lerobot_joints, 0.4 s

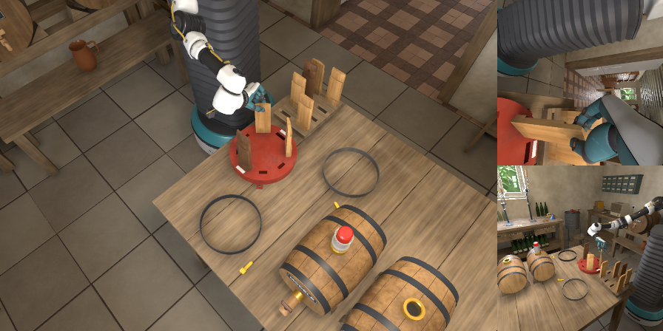R joints 31 44 54 88 -105 -149, 456 -443 944, 52 34 -78, -51 86 3, 8, tips 15 34 124, 24 57 126, 6 57 125, -10 43 56, -22 42 51. Torso joints 454. Base. Camera 874 -1169 1909, -30 43 -85, 87 50 -5
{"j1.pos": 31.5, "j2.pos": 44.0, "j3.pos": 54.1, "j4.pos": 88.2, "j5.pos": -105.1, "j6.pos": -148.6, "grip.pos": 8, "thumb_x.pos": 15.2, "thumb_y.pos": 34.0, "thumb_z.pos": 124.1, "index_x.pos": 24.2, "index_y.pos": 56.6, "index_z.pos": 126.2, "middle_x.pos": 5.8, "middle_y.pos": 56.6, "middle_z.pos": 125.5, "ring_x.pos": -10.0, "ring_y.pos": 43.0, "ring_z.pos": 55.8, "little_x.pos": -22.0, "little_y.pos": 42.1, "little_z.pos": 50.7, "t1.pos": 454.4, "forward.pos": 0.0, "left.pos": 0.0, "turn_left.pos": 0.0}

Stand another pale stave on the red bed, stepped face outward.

{"j1.pos": 32.6, "j2.pos": 43.5, "j3.pos": 52.4, "j4.pos": 87.2, "j5.pos": -105.7, "j6.pos": -149.2, "grip.pos": 7, "thumb_x.pos": 15.0, "thumb_y.pos": 33.0, "thumb_z.pos": 124.1, "index_x.pos": 24.0, "index_y.pos": 57.8, "index_z.pos": 126.3, "middle_x.pos": 5.8, "middle_y.pos": 57.8, "middle_z.pos": 125.6, "ring_x.pos": -10.1, "ring_y.pos": 43.3, "ring_z.pos": 55.7, "little_x.pos": -21.4, "little_y.pos": 41.6, "little_z.pos": 51.0, "t1.pos": 454.4, "forward.pos": 0.1, "left.pos": -0.1, "turn_left.pos": 0.0}
